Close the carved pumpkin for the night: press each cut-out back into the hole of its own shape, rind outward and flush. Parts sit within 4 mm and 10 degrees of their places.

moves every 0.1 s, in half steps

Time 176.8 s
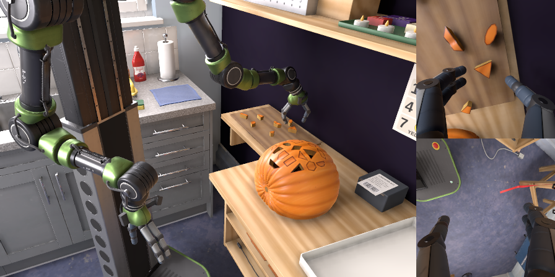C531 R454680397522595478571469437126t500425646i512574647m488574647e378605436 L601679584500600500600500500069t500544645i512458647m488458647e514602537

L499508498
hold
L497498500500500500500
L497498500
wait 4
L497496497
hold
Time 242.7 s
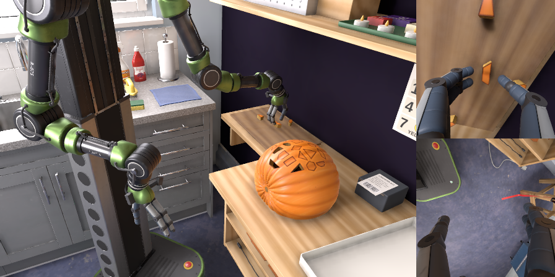C531 R453680418524595480577469444126t500425646i512574647m488574647e374605450 L583685597500600500581500559041t500530646i512472647m488471647e494608549

L497522500t500495500i500506500m500506500
L497512500t500495500i500506500m500506500
Lt500495500i500506500m500506500
Lt500495500i500506500m500506500
Lt500495500i500506500m500506500
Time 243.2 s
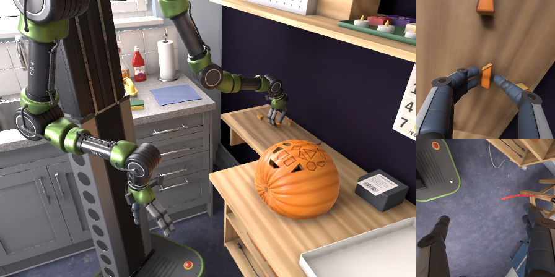C531 R453680418524595480577469444126t500425646i512574647m488574647e374605450 L583689597500600500581500559025t500522645i512481647m488480647e495607549

Lt500495500i500506500m500506500
Lt500495500i500506500m500506500
Lt500495500i500506500m500506500
Lt500495500i500506500m500506500
Lt500498499i500502499m500502499
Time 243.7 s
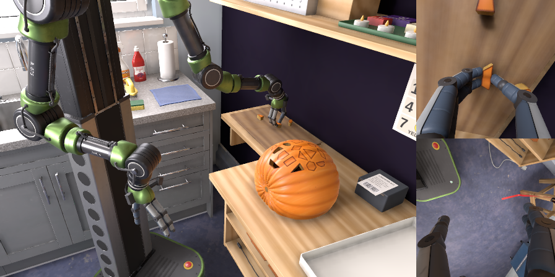C531 R453680418524595480577469444126t500425646i512574647m488574647e374605450 L583688597500600500581500559013t500517646i512487648m488487648e495607549

L497494500t500495498i500504498m500504498
L497488500t500492496i500506496m500506496
L497472500t500491496i500507497m500507497
L499458498i500507497
L499454498
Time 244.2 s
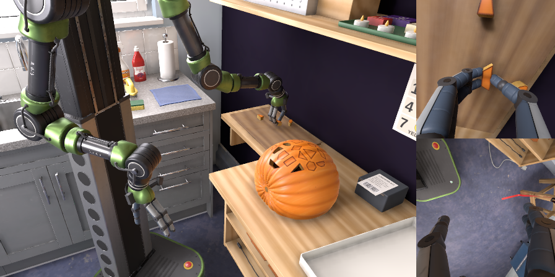C531 R453680419524595480577469444126t500425646i512574647m488574647e374605450 L583685597500600500581500559011t500516645i512488647m488487647e494608549

L497460497
L496474498
L497486500
hold
hold
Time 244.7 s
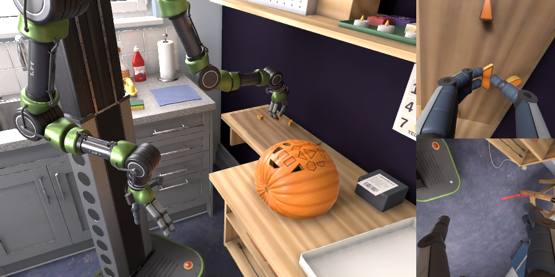C531 R453680418524595480577469444126t500425646i512574647m488574647e374605450 L583680597500600500581500559011t500516645i512488647m488487647e493608548

hold
hold
L493494485502500499500
L488486468505500496500
L480478446509500495500
L473468428510500494500
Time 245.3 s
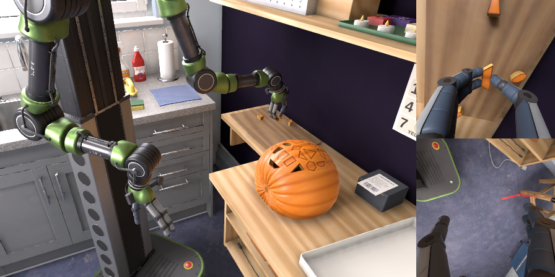C531 R453680419524595480577469444126t500425646i512574647m488574647e374605450 L581677591502600503581496558011t500516645i512488647m488487647e489610545

L462460403515500493500
L456454383518500493500
L454452366519500492500
L453456359520500493500
L458464355522500492500
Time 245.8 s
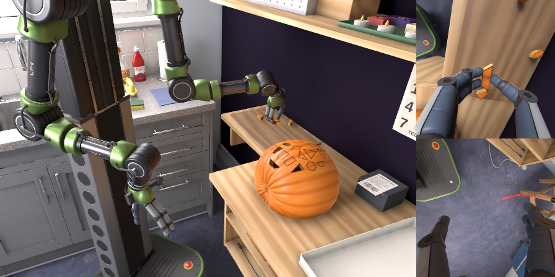C531 R453680418524595480577469444126t500425646i512574647m488574647e374605450 L572668565508598518581484557011t500516645i512488647m488487647e470614534

L461470355521502490500
L463474358519502489500
L462476362518502487500
L457472363515502487500
L450464364512504487500
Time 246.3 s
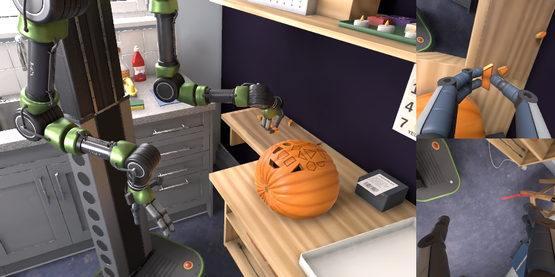C531 R453680418524595480577469444126t500425646i512574647m488574647e374605450 L564661534517593532579468552011t500516645i512488647m488487647e459614534

L441456366510504487500
L434450370510506487500
L431448372508508485500
L429448374507508484500
L430450371504510480500
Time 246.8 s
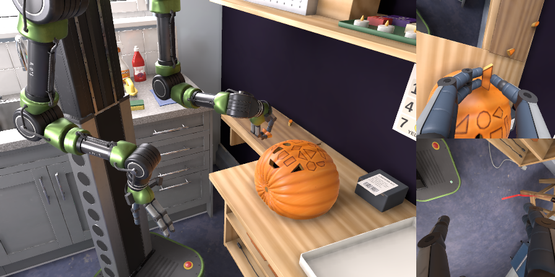C531 R453680418524595480577469444126t500425646i512574647m488574647e374605450 L550650506531588537577454545011t500516645i512488647m488487647e458614538

L433454368503510476500
L440464362502514472500
L450476358501516470500
L467490360499518472500
L485502365499518474500
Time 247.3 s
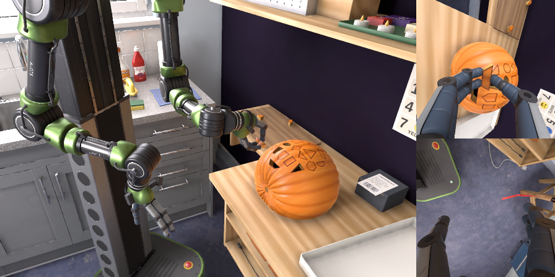C531 R453680418524595480577469444126t500425646i512574647m488574647e374605450 L540644476553578534569437536011t500516645i512488647m488487647e464614531

L500512379499518477500
L511518402499516483500
L518524440499512490500
L522526476
L517522499
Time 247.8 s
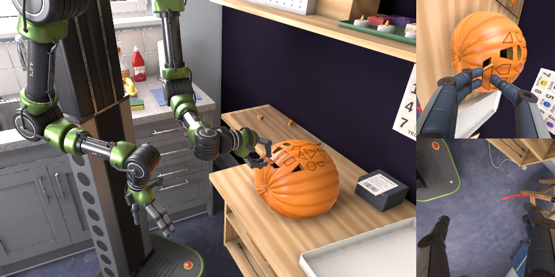C531 R453680418524595480577469444126t500425646i512574647m488574647e374605450 L543648459563572529565430530011t500516645i512488647m488487647e468613520

L511512507
hold
hold
L498500501
hold
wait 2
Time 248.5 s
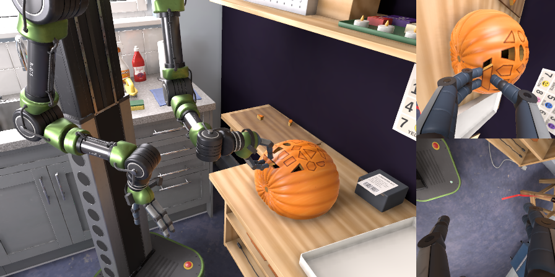C531 R453680418524595480577469444126t500425646i512574647m488574647e374605450 L544650460563572529566431530011t500516645i512488647m488487647e468613520

hold
L501500504
hold
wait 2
L502504506499500498500
L505510509
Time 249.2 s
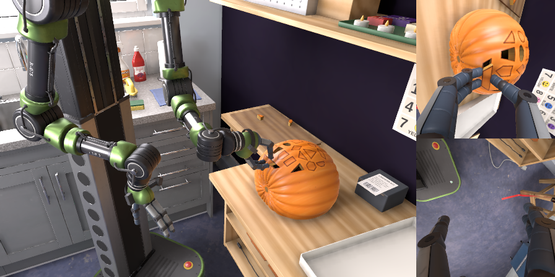C531 R453680418524595480577469444126t500425646i512574647m488574647e374605450 L545650460564572528565430530011t500516645i512488647m488487647e468613520

L508512509t500493498i500508497m500508497
L508510506
L507506505
hold
hold
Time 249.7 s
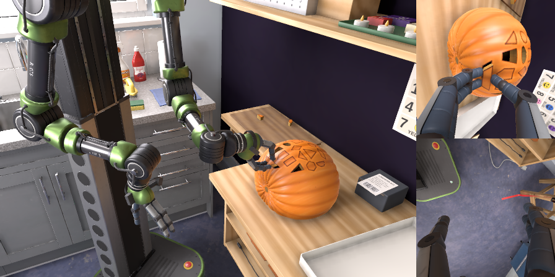C531 R453680418524595480577469444126t500425646i512574647m488574647e374605450 L546652461564572528565430530011t500516645i512488646m488488646e468613520

hold
L498502501499502498500
L501506502
L507510505
L511512507
L511512507
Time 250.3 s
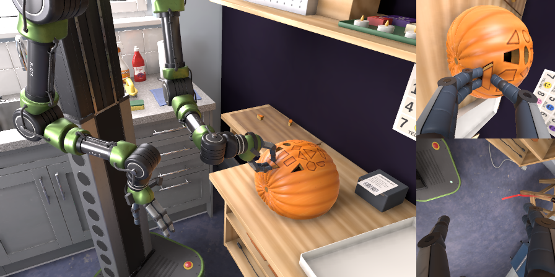C531 R453680418524595480577469444126t500425646i512574647m488574647e374605450 L548654462564571527565430530011t500516645i512488646m488488646e468613521

L507508505
hold
L503504503
L503504503500500500500
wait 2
Lt500496499i500504499m500504499
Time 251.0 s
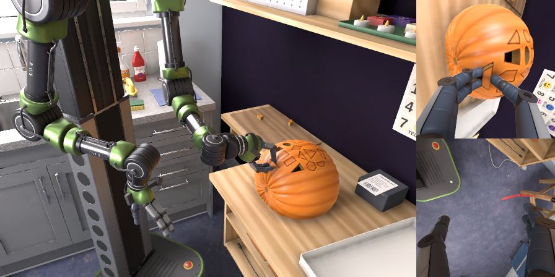C531 R453680418524595480577469444126t500425646i512574647m488574647e374605450 L548654462565571527564429530011t500516645i512488646m488488646e468613520

Lt500501500i500501500m500501500
Lt500502500i500499500m500498500
Lt500503500i500497500m500497500
Lt500504500i500496499m500496499
hold
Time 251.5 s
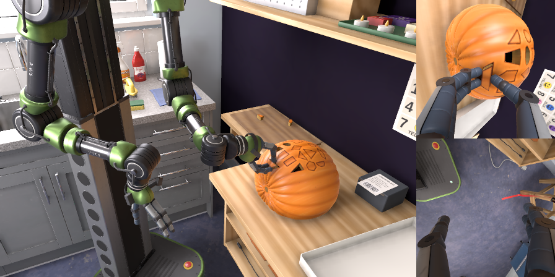C531 R453680418524595480577469444126t500425646i512574647m488574647e374605450 L548655462565571527565430530015t500517644i512485647m488485647e468613520

Lt500505501i500498500m500498500
Lt500505501
L498496501t500506501
L492488499t500505502
L480492496i500499500m500499500
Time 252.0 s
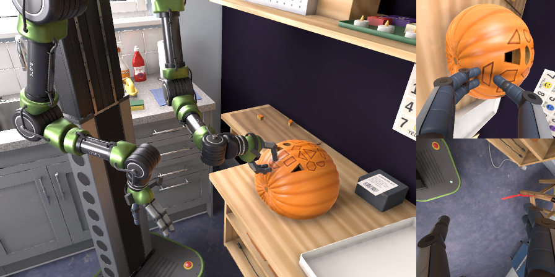C531 R453680418524595480577469444126t500425646i512574647m488574647e374605450 L548654462565571527565430530023t500523645i512483647m488482647e468613520

L471506491t500498501i500498500m500498500
L475520492t500497500
L492524499
L507520505
L512514508
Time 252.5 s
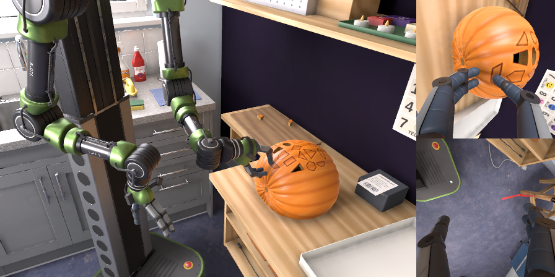C531 R453680418524595480577469444126t500425646i512574647m488574647e374605450 L545657461565571527565430530023t500521646i512481647m488481647e468613520

L509510508
hold
hold
hold
hold
L492492499t500509500i500491500m500491500
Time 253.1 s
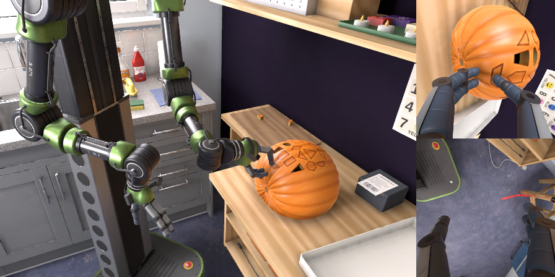C531 R453680418524595480577469444126t500425646i512574647m488574647e374605450 L545658461565571527564429529023t500521645i512481647m488481647e468613520

L477476498500498503500t500520500i500483500m500483500
L469452516498492501500t500527500i500477500m500477500
L468438546497484503500t500517500m500483500
L479434586494474508500t500507500
L495440615490468516500
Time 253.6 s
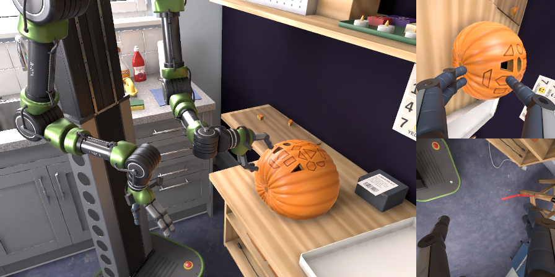C531 R453680418524595480577469444126t500425646i512574647m488574647e374605450 L540648467561573531563432536070t500545646i512458647m488458647e466614525

L518458632487466524500
L540478637485468531500
L556496634483472530500
L563508627482474528500
L568518620484474524500
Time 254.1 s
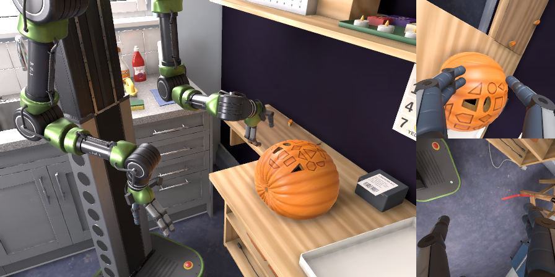C531 R453680418524595480577469444126t500425646i512574647m488574647e374605450 L548644496536587533565452558071t500545646i512457647m488457647e462614534

L571528618484472521500
L577540613484470519500
L583552610483466517500
L589564608482468516500
L592572603480470514500
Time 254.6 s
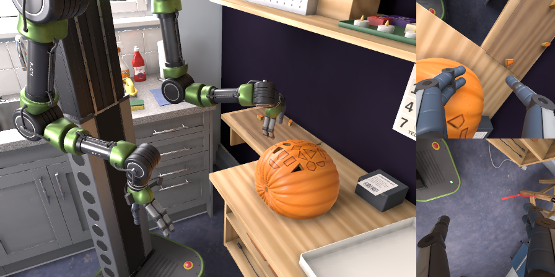C531 R453680418524595480577469444126t500425646i512574647m488574647e374605450 L564654521514596526556471578071t500545646i512457647m488457647e469614530

L591576601476474512500
L590576600474476509500
L583570598472478508500
L575562594474480506500
L561550584478482505500
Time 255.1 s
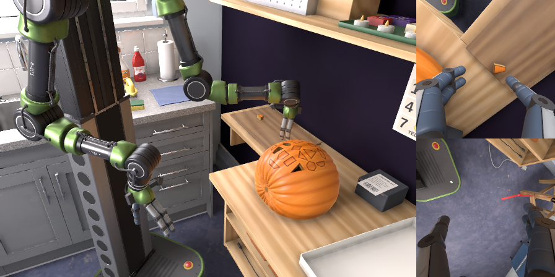C531 R453680418524595480577469444126t500425646i512574647m488574647e374605450 L583670541502600508542492590071t500545646i512457647m488457647e489611530

L547540570483486504500
L528536545
L511534522
L500528506499500498500
L497516500
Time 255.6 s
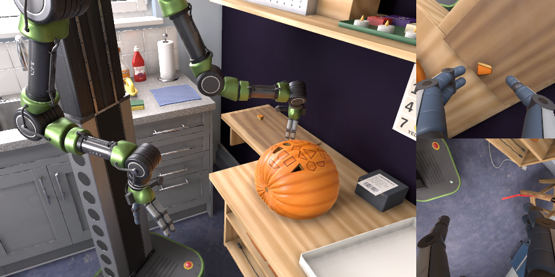C531 R453680418524595480577469444126t500425646i512574647m488574647e374605450 L590679551499600500537500593071t500545646i512457647m488457647e498608533

hold
hold
hold
hold
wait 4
L499510496t500495500i500505500m500505500
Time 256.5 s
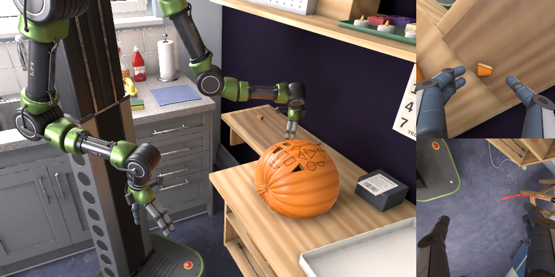C531 R453680418524595480577469444126t500425646i512574647m488574647e374605450 L590680551500600500537500593071t500545646i512457647m488457647e498608533

L500524494
L500536494t500495500i500505500
L499538498t500495500i500505500m500505500
L497532500t500495500i500505500m500505500
L497522500t500495500i500505500m500505500
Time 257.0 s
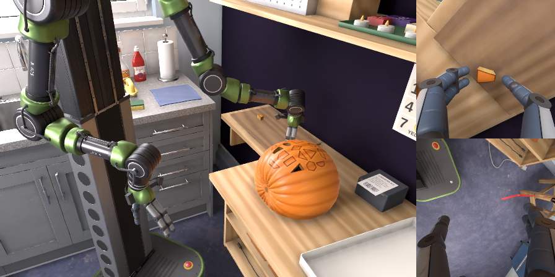C531 R453680418524595480577469444126t500425646i512574647m488574647e374605450 L590687550500600500537500593055t500537646i512464647m488464647e500607533

Lt500495500i500505500m500505500
L497504500t500495500i500505500m500505500
Lt500495500i500505500m500506500
Lt500495500i500505500m500506500
Lt500494500i500505500m500506500
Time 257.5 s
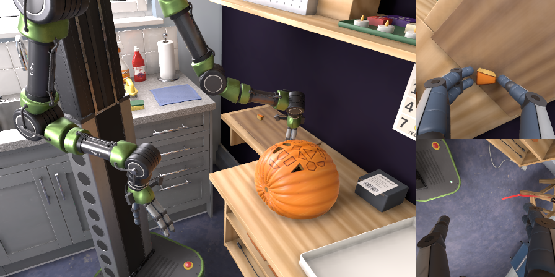C531 R453680418524595480577469444126t500425646i512574647m488574647e374605450 L590688550500600500537500593041t500530646i512471647m488472647e501607533

Lt500494500i500506500m500506500
Lt500494500i500506500m500506500
Lt500494500i500506500m500506500
Lt500499500i500506500m500503500
L500494500t500497499i500502499m500503499
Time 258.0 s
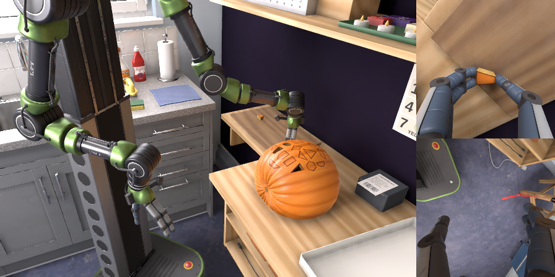C531 R453680418524595480577469444126t500425646i512574647m488574647e374605450 L590688550500600500537500593031t500525646i512477647m488477647e501607533

L500488500t500493497i500504498m500505498
L500472500t500489497i500506498m500507498
L497458500t500490497m500507498
L497454500i500507498
L496460498
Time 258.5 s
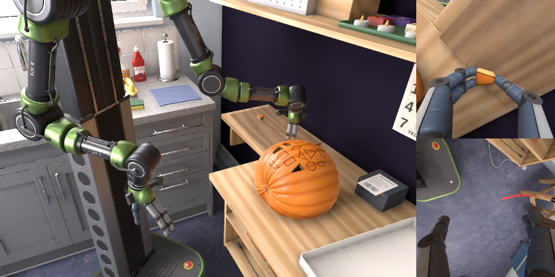C531 R453680418524595480577469444126t500425646i512574647m488574647e374605450 L590681550500600500537500593029t500523645i512477647m488477647e499607533

L497474500
L497488500
hold
hold
L485492495502490499500
L470486489500478497500
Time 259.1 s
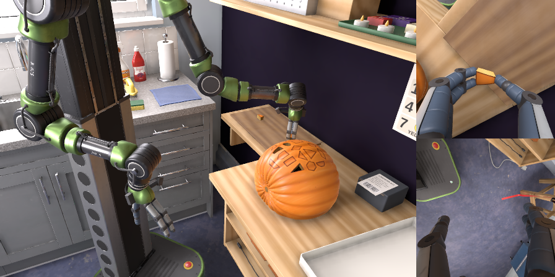C531 R453680418524595480577469444126t500425646i512574647m488574647e374605450 L589679550500600500535500594029t500523645i512477647m488477647e498608533

L458480481500468494500
L453480479502466493500
L466486484502476496500
L481492493
hold
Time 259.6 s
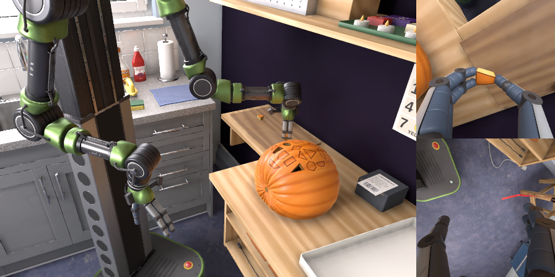C531 R453680418524595480577469444126t500425646i512574647m488574647e374605450 L582676546504600501516498599029t500523645i512477647m488477647e491610532

hold
hold
hold
B507500500
B519500500
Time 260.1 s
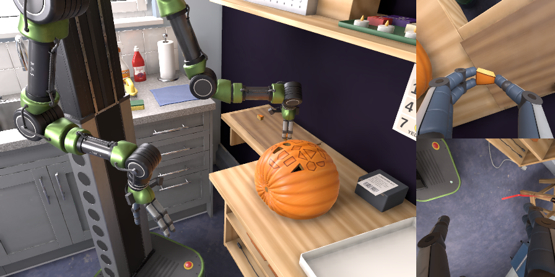C531 R454680418524595480577469444126t500425646i512574647m488574647e375605449 L582676546503600501516498599029t500523645i512477647m488477647e492610531

B532501500
B542501500
B549501501
B552500501
B551501500
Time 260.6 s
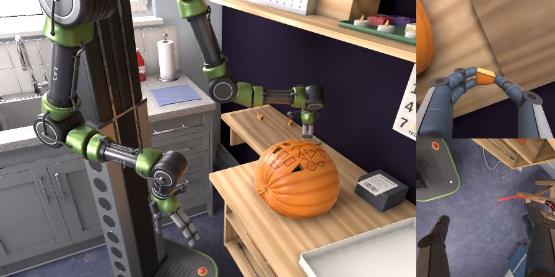C531 R475680408524595480577469444126t500425646i512574647m488574647e395605439 L603676536503600501516498599029t500523645i512477647m488477647e512610521

B544501500
B534500500
B522500500
B510500500
hold
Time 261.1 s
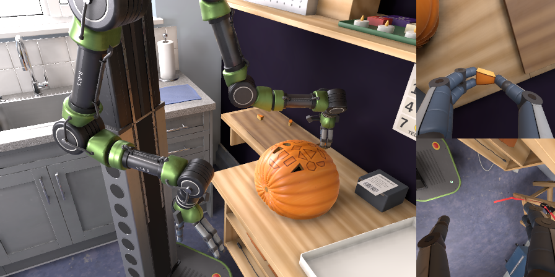C531 R489680400524595481577469444126t500425646i512574647m488574647e409605432 L618676529503600501516498599029t500523645i512477647m488477647e526610514

hold
hold
hold
hold
hold
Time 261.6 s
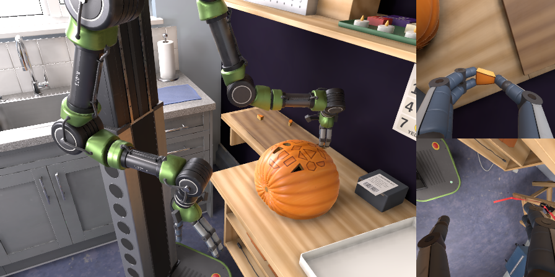C531 R488680401524595480577469444126t500425646i512574647m488574647e409605432 L617676529503600501516498599029t500523645i512477647m488477647e526610514

hold
hold
hold
hold
hold
